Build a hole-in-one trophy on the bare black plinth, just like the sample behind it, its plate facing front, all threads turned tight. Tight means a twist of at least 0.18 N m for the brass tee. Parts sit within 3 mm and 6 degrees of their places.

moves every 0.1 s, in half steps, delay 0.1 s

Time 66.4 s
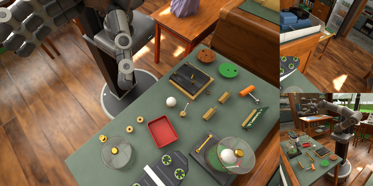C561 R471543291466529411409468525152t500408676i530590678m500590678r470590678e548550432

hold
R510506506
R524518515502500500500
R543530527506498502500
R559540535510498504500t500501500i500499500m500499500r500499500
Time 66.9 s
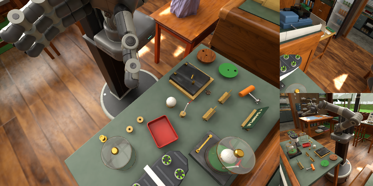C561 R475546293466530411409467524152t500408676i530590678m500590678r470590678e550553433

R567546540518496504500t500509500i500491500m500491500r500491500
R573550544526494507500t500512500i500488500m500488500r500488500
R573550546530492507500t500511499i500489499m500489499r500489499
R577548550532492507500t500508499i500490499m500490499r500490499
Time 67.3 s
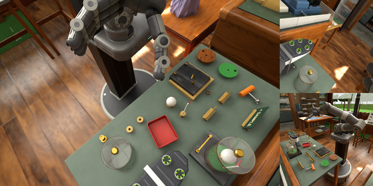C561 R493558304468543416410459513137t500419676i530578678m500578678r470578678e554569444

R575548550534490507500t500507500i500489500m500489500r500489500
R573550550534488507500t500507500i500488500m500488500r500488500
R573548552532488505500t500507500i500495500m500495500r500495500
R573548554532488505500t500507500i500495500m500495500r500495500
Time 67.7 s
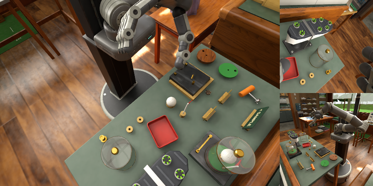C561 R509569316471560425412453496117t500426676i530566678m500566678r470566678e550572454

R573550554532486505500t500508499i500497500m500497500r500497500
R571550554532486505500t500499500
R571550556532484503500t500510501i500491500m500491500r500491500
R569550558532484503500t500503500i500499500m500499500r500499500
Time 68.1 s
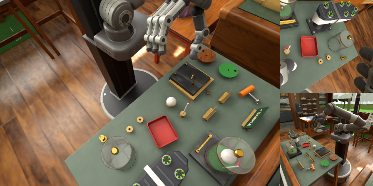C561 R523579328475572435415452479110t500431676i530564678m500564678r470564678e545571461

R567550558532484501500t500510500i500495500m500495500r500495500
R567552558532482501500t500500499i500503500m500503500r500503500
R567552558532482501500
R567552560530482499500
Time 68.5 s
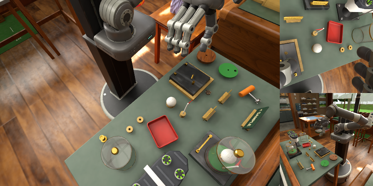C561 R538591341480585450420457458100t500437676i530561678m500561678r470561678e538566467

R565554559530482497500
R563554561530480497500
R561556559528480497500
R559556561528480495500
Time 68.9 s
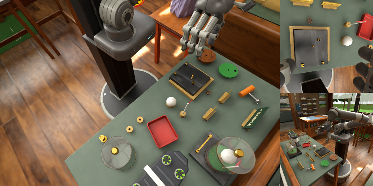C561 R554605357488594470429470437104t500435676i530562678m500562678r470562678e531559470

R557558561528480495500
R553560561526480493500
R551562561526480493500
R547564561524482493500
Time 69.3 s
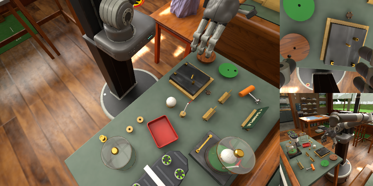C561 R565617370494599485437485424104t500435676i530562678m500562678r470562678e529556470

R541566557518486492500
R531566549512490494500
R519556534506494496500
R510542516
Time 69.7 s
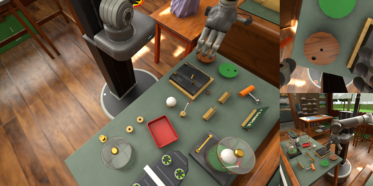C561 R573632382498600497445496416104t500435676i530562678m500562678r470562678e528556471

R502526506502500498500
R500512502
hold
hold
